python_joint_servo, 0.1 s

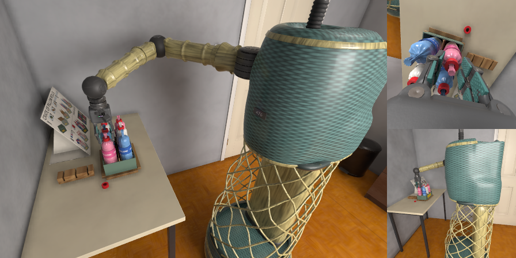R joints 92 65 79 107 88 80 -43, 699 -393 209, 0 1 -100, 100 -10 0, 40. Torso joints 735. Base. Camera 743 433 737, -44 -72 -54, -87 49 5
arm.servo_j([1.600, 1.141, 1.372, 1.861, 1.536, 1.397, -0.754])
arm.gripper.move(0.040)
torso.move(0.735)
base.move(0.000, 0.000, 0.000)

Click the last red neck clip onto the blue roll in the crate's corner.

arm.servo_j([1.636, 1.144, 1.380, 1.867, 1.561, 1.432, -0.754])
